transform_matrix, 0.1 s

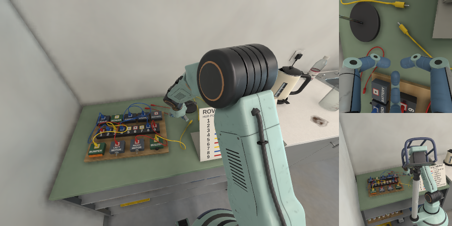R 567 29 958, 34 -27 -90, -77 47 -43, 22, tips 0 -19 133, 16 9 132, -17 9 133. Base. Camera 49 195 1554, 67 -12 -73, -18 -98 0
matrix: -0.536 -0.773 0.340 0.567 -0.843 0.467 -0.268 0.029 0.048 -0.431 -0.901 0.958; gripper: 0.022; thumb: 0.000 -0.019 0.133; index: 0.016 0.009 0.132; middle: -0.017 0.009 0.133
base: 0.000 0.000 0.000

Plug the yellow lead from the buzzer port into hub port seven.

matrix: -0.669 -0.658 0.346 0.566 -0.742 0.567 -0.358 0.008 0.040 -0.497 -0.867 0.930; index: 0.017 0.009 0.132
